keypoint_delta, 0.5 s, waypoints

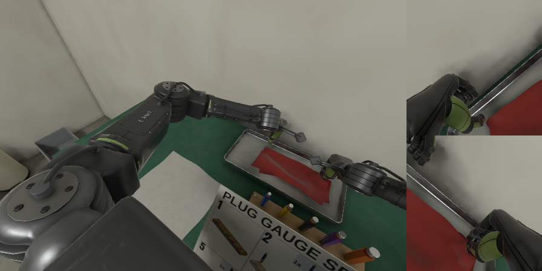R 448 547 320, 8 99 12, 51 -14 85, 0, tips 16 38 123, 22 50 126, 4 46 125, -12 47 122, -28 49 110. L 295 515 471, 9 99 11, -67 14 -73, 37, tips 15 -21 124, 21 -72 125, 4 -73 125, -13 -73 122, -27 -75 109. Base. Camera 582, 0 73 69, 100 0 0

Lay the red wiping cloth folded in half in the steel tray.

R499500500t505537479i496474486m502489493r500500500l500500500 L464489456518500512529495482t500500500i500500500m500500500r500501500l500500500 B500500500
